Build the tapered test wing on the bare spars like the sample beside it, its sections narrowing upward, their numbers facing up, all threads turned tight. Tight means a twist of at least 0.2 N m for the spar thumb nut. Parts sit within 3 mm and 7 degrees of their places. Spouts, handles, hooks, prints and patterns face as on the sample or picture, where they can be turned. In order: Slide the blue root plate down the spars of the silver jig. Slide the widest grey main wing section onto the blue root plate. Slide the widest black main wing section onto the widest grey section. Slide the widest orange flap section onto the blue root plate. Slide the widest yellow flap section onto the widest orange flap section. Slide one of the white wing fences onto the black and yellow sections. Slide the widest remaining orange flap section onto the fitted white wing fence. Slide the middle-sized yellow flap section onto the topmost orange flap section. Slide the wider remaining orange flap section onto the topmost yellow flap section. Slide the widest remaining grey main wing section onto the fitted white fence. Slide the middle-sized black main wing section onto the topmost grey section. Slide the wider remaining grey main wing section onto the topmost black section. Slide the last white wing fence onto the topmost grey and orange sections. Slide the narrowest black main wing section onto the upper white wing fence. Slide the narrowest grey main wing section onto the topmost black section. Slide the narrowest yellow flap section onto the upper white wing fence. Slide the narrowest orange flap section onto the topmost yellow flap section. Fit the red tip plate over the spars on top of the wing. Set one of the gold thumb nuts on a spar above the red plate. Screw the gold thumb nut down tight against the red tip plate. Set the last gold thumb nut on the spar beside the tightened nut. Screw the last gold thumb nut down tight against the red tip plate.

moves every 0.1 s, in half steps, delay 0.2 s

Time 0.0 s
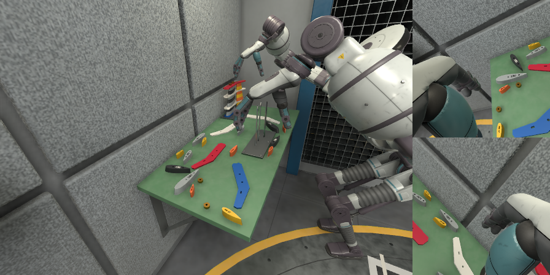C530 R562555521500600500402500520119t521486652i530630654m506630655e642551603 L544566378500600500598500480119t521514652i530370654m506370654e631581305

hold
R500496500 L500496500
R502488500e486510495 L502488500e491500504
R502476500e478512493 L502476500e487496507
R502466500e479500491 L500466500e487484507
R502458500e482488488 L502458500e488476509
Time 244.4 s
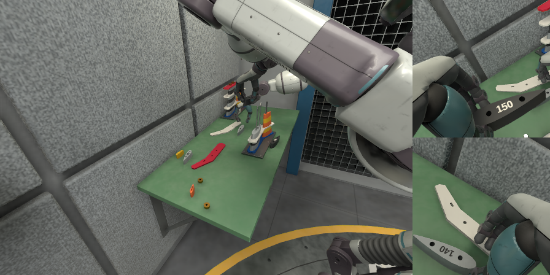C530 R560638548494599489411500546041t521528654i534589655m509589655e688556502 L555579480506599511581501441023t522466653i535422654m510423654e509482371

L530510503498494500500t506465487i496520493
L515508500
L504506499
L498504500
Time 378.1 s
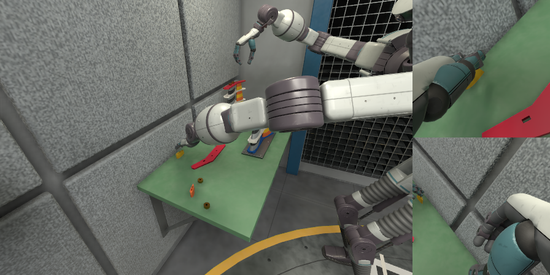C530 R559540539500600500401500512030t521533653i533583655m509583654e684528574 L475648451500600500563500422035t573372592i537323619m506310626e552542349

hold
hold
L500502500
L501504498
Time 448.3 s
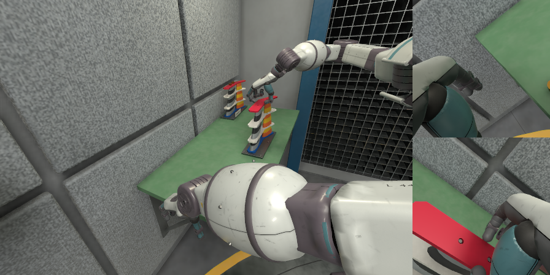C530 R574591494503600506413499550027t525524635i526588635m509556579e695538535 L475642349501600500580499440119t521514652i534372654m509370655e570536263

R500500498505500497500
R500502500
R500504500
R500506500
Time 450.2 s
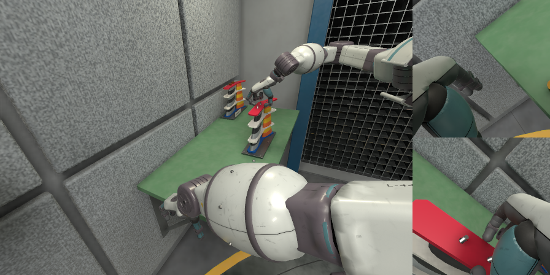C530 R573594494506599511414500551027t525524635i526588635m509556579e691539535 L475642349501600500580499440119t521514652i534372654m509370655e570536263

Rt499499502i500502500
Rt498499502
Rt498498504i500502500
Rt498498504
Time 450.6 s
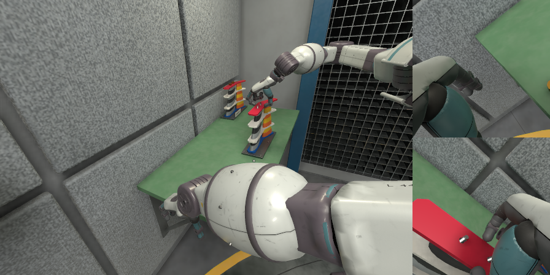C530 R573594494506599511414500551029t524523637i526590636m509556579e691539535 L475642349501600500580499440119t521514652i534372654m509370655e570536263

hold
Ri500502500m500499502
Rt500500498i498503502m500499507
Rt502501496
Rt502501495m500500507
Rm500500507
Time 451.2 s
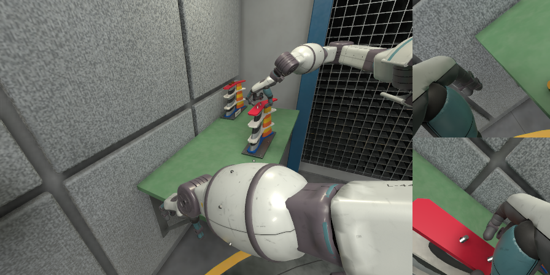C530 R573594494506599511414500551032t522521640i525593637m509555583e691539535 L475642349501600500580499440119t521514652i534372654m509370655e570536263

Rm500500506
Rm500499505
hold
R500492500
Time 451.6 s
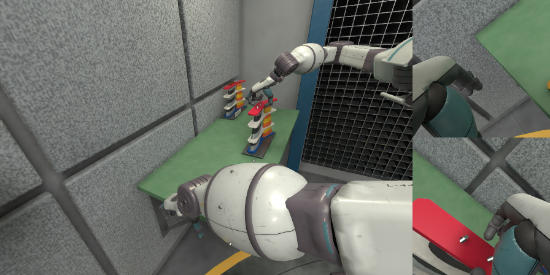C530 R573594494506599511414500551032t524522636i524594637m509555591e691539535 L475642349501600500580499440119t521514652i534372654m509370655e570536263

R500476500
R486460487
R463450468
R435460449500494500500
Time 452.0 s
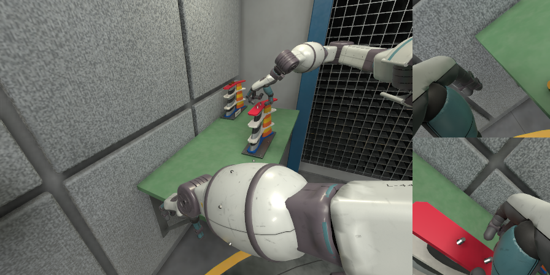C530 R573591494506599511414500551031t524522636i524594637m509554593e691539535 L475642349501600500580499440119t521514652i534372654m509370655e570536263

R414480431498486500500
R403494422496476501500
R403496420494464501500
R408494416492456502500e410514480
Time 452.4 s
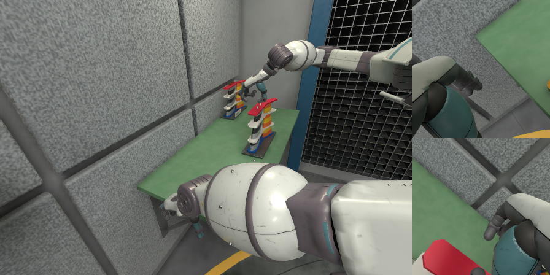C530 R558584482505599511410500544031t524522636i524594637m509554593e673544535 L475642349501600500580499440119t521514652i534372654m509370655e570536263

R414488413491454504500e418510478
R423476408489454505500e424508478
R436468403490456502500
R447464413492462502500
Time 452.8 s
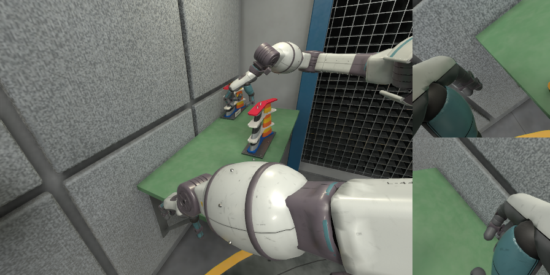C530 R539582464502600506401501514031t524522636i524594638m509554593e652548530 L475641349501600500580499440119t521514652i534372654m509370655e570535264

R458474432492472502500
R471488460494484501500
R485494481
R494498493498498500500
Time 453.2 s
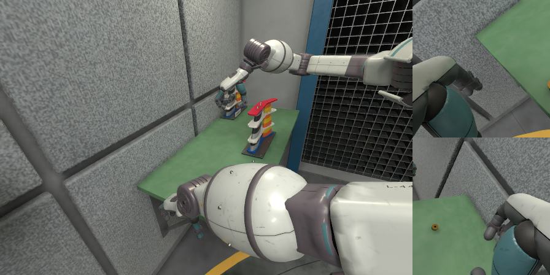C530 R528576446501600501401501489031t524522636i524594638m509554593e636550525 L475642349501600500580499440119t521514652i534372654m509370655e570536263

R498500499
hold
hold
hold
hold
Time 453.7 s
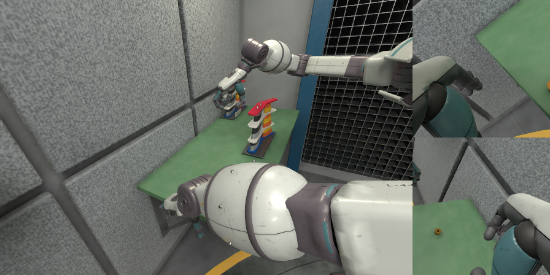C530 R526575445500600500401500487031t524522636i524594637m509554593e633550523 L475642349501600500580499440119t521514652i534372654m509370655e570536263

hold
B501498498
B502493494
B504486488
B505480483
B506474479
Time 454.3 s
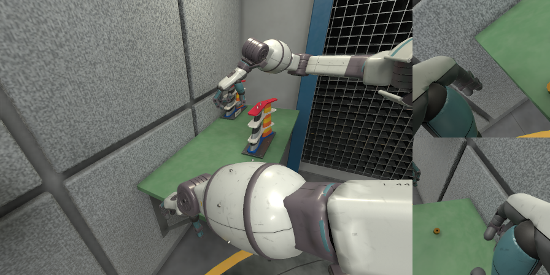C530 R526575447500600501401500488031t524522636i524594638m509554593e634550525 L475642351501600500580499440119t521514652i534372654m509370655e569536265

B508470475
B509468473
B509466471
B509465470
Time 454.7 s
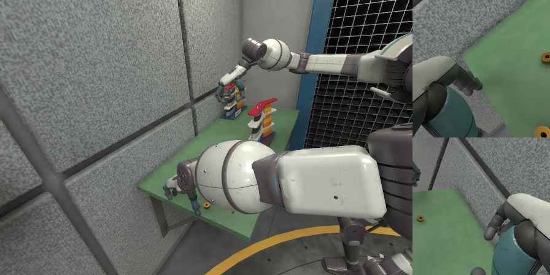C530 R530575468500600500400500494031t524522636i524594638m509554593e642550539 L473642376501600500576499435119t521514652i534372654m509370655e561536284

B509465470
B508466472
B507469474
B507473477
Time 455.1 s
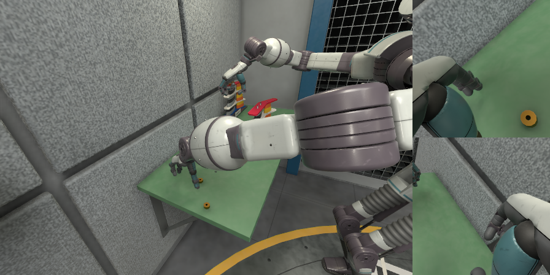C530 R537575498500600500400500503031t524522636i524594638m509554593e655550559 L472642412501600499570499428119t521514652i534372654m509370655e552536312

B506477481
B505483485
B503489490
B501495495
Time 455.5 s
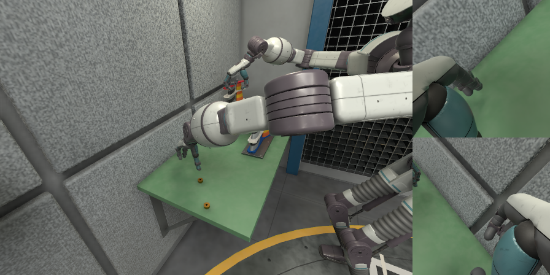C530 R545575522500600500401500510031t524522636i524594638m509554593e667550574 L474642441501600499564499424119t521514652i534372654m509370655e547536335

hold
hold
hold
hold
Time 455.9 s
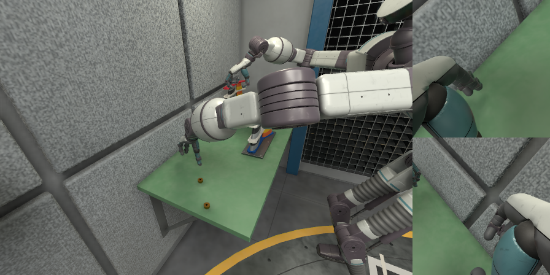C530 R547576528500600500401500512031t524522636i524594638m509554593e671550578 L475642448501600499563499422119t521514652i534372654m509370655e545536341

hold
hold
hold
hold
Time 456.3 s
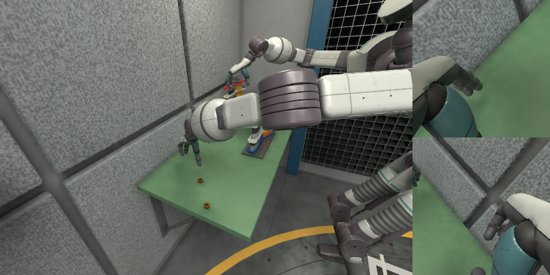C530 R547575528500600500401500512031t524522636i524594638m509554593e670550577 L474642448501600499563499422119t521514652i534372654m509370655e545536341

hold
hold
hold
L503500489t500493501i500502500m500502499
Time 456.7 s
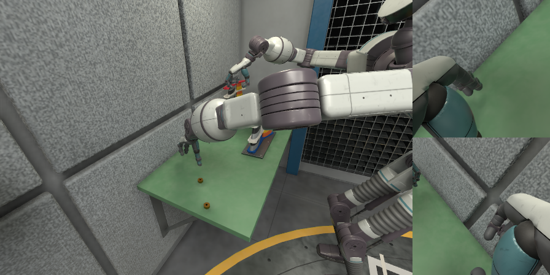C530 R547575528500600500401500512031t524522636i524594638m509554593e670550578 L474642447501600499563499422119t521514652i534372654m509370655e545536341

L506498474500502500500t500489501i500506500m500506499
L509496448500504500500t500487501i500508500m500509500
L514496426500504500500t500488500i500508499m500510500e515494430
L518496411502506500500t500489500i500508499m500511500e522492416
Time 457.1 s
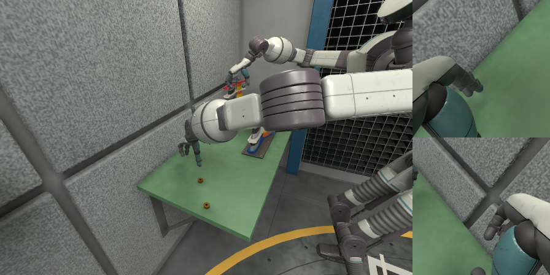C530 R547575528500600500401500512031t524522636i524594638m509554593e670550578 L475641444501600499562499422110t522506653i533377656m509374654e546536338

L519496406502506500500t500489500i500509500m500511500e525498413
L517494413500506500500t500489500i500510500m500511500e527500419
L516498426500506500500t500489500i500511500m500511500e527502429
L512498443500504500500t500488500i500511500m500511500
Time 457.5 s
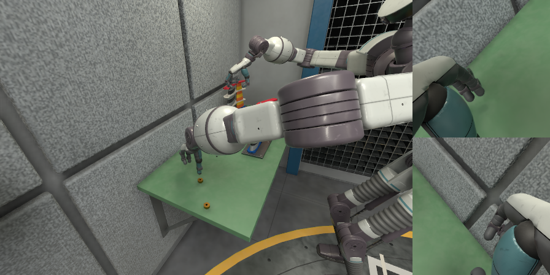C530 R547575528500600500401500512031t524522636i524594638m509554593e671550578 L479640425500600500559500419084t522492653i533388655m509387654e550534321

L508496459t500489500i500511500m500511500
L506500476500502498500t500491500i500511500m500511500
L501498487t500492500i500512500m500511500
Lt500493500i500510500m500511500
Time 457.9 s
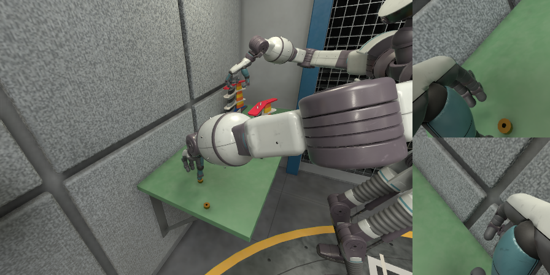C530 R547575528500600500401500512031t524522636i524594638m509554593e671550578 L481640413500600500557500418057t522478653i533402655m509401654e555535309

Lt500495499i500503499m500503499
Lt500503500i500501500m500501500
Lt500501500i500502500m500502500
Lt500499500i500500501m500501500
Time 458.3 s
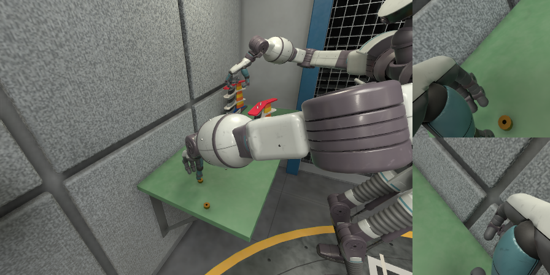C530 R547575528500600500401500512031t524522636i524594638m509554593e671550578 L481640413500600500556500417039t522471653i533412654m509411654e556535308

Lt501483497i499507499m500508498
Lt500501500i500501500m500501500
L502504501t500502501m500499501
L510508506t499506502m500498502
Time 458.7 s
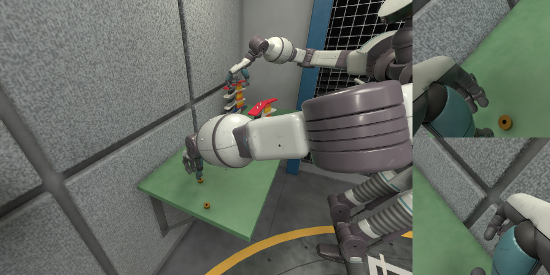C530 R547575528500600500401500512031t524522636i524594638m509554593e671550578 L481640413500600500556500417030t522465652i533415654m509415653e556535308

L517516510m500500501
L522526515m500501500e497518503
L520534515e498528500
L513542509e497528505
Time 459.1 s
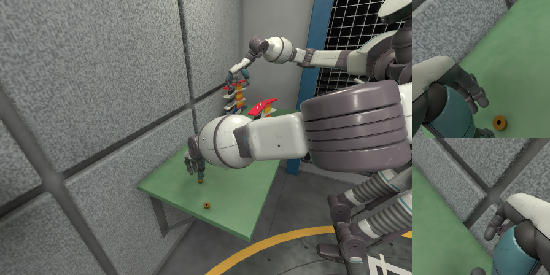C530 R547575528500600500401500512031t524522636i524594638m509554593e671550578 L484642414500600500556500417036t521470653i533414655m509413655e556535308

L503536505500500502500
L502530501
L500514500
L500504500
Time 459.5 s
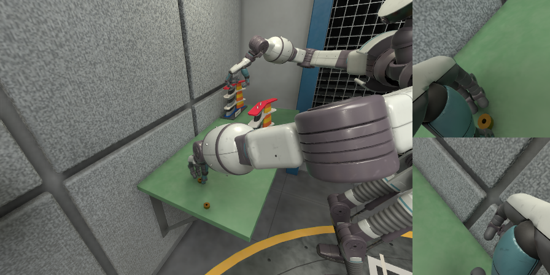C530 R547575528500600500401500512031t524522636i524594638m509554593e671550578 L486650416500600500556500417036t521470653i533414655m509414655e555541309

hold
hold
hold
hold
L500502500
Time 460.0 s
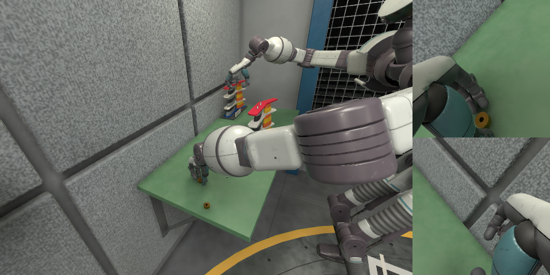C530 R547575528500600500401500512031t524522636i524594638m509554593e671550578 L486651416500600500556500417036t521470653i533414655m509414655e555542310

L500504500
L500506500
L500506500
L500506500
L500500500
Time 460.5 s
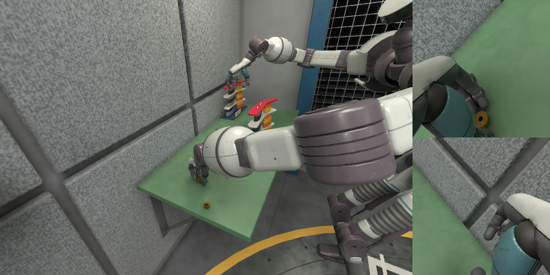C530 R547575528500600500401500512031t524522636i524594638m509554593e671550578 L486652416500600500556500417036t521470653i533414655m509414655e555542310

hold
hold
hold
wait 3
L500498500t500498500i500501500m500502500
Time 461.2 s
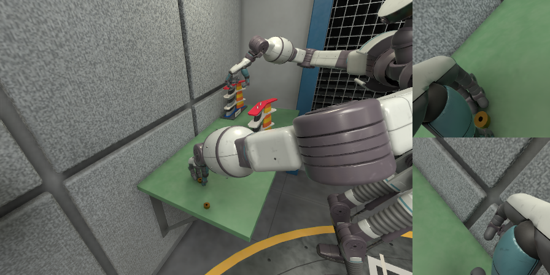C530 R547575528500600500401500512031t524522636i524594638m509554593e671550578 L486652416500600500556500417036t521470653i533414655m509414655e555542310

Lt500494500i500505500m500505500
L500498500m500505500
Lt500495500i500505500m500505500
Lt500495500i500505500m500505500
Lt500495500i500505500m500505500
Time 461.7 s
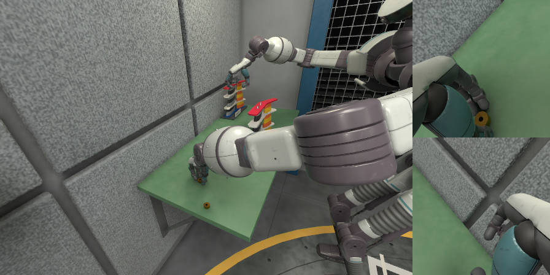C530 R547575528500600500401500512031t524522636i524594638m509554593e671550578 L487652416500600500556500417026t521465653i533418655m509418655e555542309

Lt500495500i500505500m500505500
Lt500499500i500501500m500501500
Lt501493498i500503499m500503498
Lt501485495i499506498m500506497
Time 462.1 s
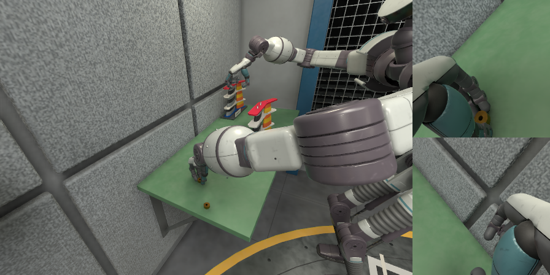C530 R547575528500600500401500512031t524522636i524594638m509554593e671550578 L486652416500600500556500417019t521462654i534423655m509423655e555542309

Lt502480493i499509497m499509496
Lt501482494
Li499509497m499510496
Li498509497m500510496
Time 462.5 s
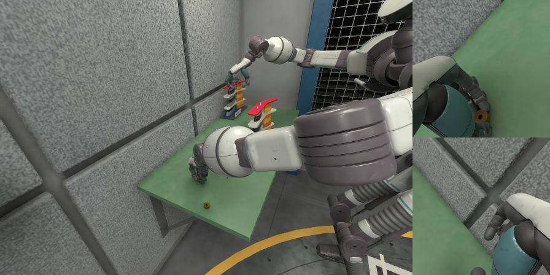C530 R547575528500600500401500512031t524522636i524594638m509554593e671550578 L486652416500600500556500417015t522458653i534423654m509423654e555542309

hold
L500498500
L500484500
L502466501
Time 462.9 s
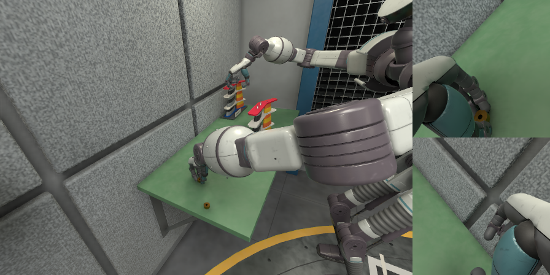C530 R547575528500600500401500512031t524522636i524594638m509554593e671550578 L486652416500600500556500417015t522458653i534424654m509423654e555542309

L516440514500496498500
L533420531500492498500e503450497
L550408549500484500500
L563412560500476500500
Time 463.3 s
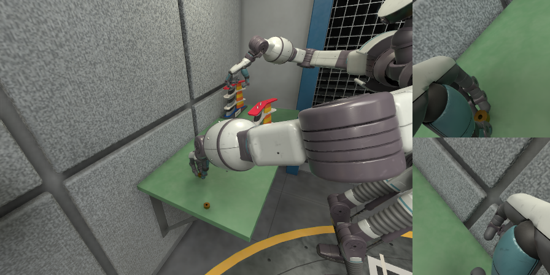C530 R547575528500600500401500512031t524522636i524594638m509554593e671550578 L489642418500600500558500419015t522458653i534424654m509423654e555539308

L569414567500472498500
L571416566500470498500e494462524
L575418565500468500500e492456533
L579420564500466500500e489454546
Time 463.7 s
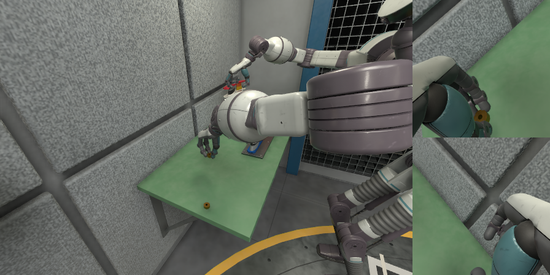C530 R547575528500600500401500512031t524522636i524594638m509554593e671550578 L502623431500600500572500430015t522458653i534424654m509423654e556529309

L580418564500466498500e485454555
L582424563500466498500e486452568
L584426563498466499500e486450576
L584424563498466499500t499484495e490442589
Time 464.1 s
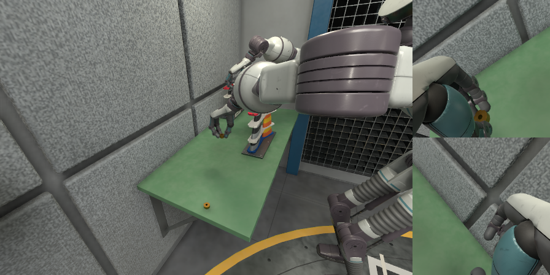C530 R547575528500600500401500512031t524522636i524594638m509554593e671550578 L519606444500600500587500450015t522458653i534424654m509423654e554519317

L589432564500466498500e493440595
L592434567500466498500e497442608
L595444571498468499500e500448620
L595454573498470499500e506454627
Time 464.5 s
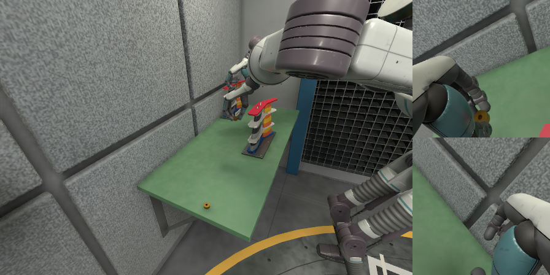C530 R547575528500600500401500512031t524522636i524594638m509554593e670550578 L537590457500600501597500474015t521459653i534424654m509423654e552508335

L589470574498472499500e510462626
L582482572498476499500e512474621
L569492561500480498500e514484604
L555498546500484498500e515488581
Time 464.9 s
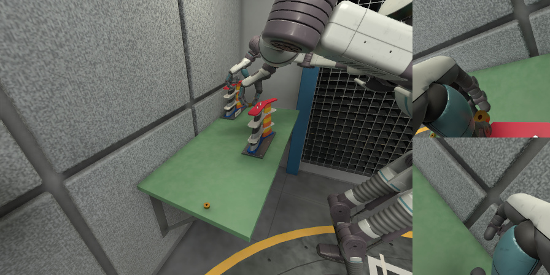C530 R547575528500600500401500512031t524522636i524594638m509554593e670550578 L557581473500600500600500496015t521459653i534424654m509423654e553498360

L537502530500490498500e510496555
L521508517
L508510508500498498500
L502508501
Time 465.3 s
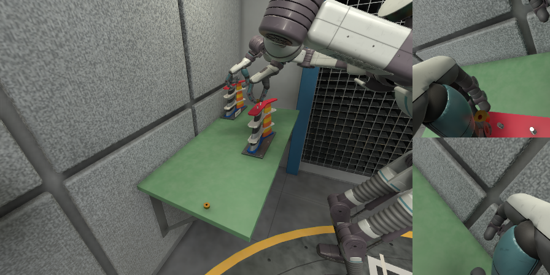C530 R547575528500600500401500512031t524522636i524594638m509554593e670550578 L568581482500600500600500506015t521459653i534424654m509423654e555495378

L500506500
hold
hold
hold
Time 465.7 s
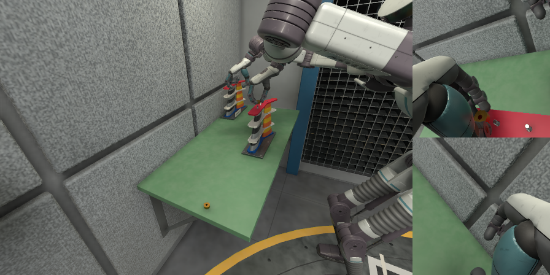C530 R547575528500600500401500512031t524522636i524594638m509554593e670550578 L568582482501600500600499507015t521459653i534424654m509423654e555496380

L500500502
L501502506500500502500
L502502508
L502502510500500502500
L502502510502500501500
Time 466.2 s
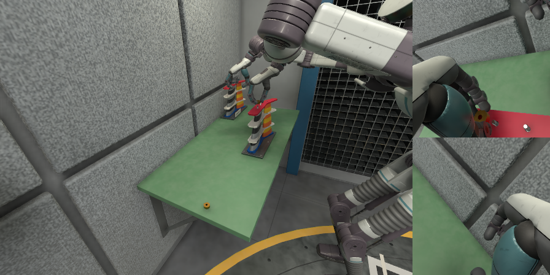C530 R547575528500600500401500512031t524522636i524594638m509554593e671550578 L568583483500600500600500507015t521459653i534424654m509423654e555496381

L502502508502500501500
L501504506
L501508504
L500510502
